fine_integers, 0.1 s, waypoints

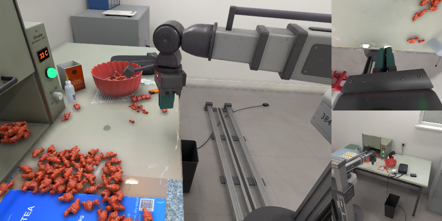R 548 -120 845, 0 0 -100, 25 -97 0, 5. Camera 547 382 1148, 0 -84 -55, -100 -3 5
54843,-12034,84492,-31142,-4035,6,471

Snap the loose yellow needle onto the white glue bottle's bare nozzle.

54836,-12035,88115,-31193,-4046,-74,425
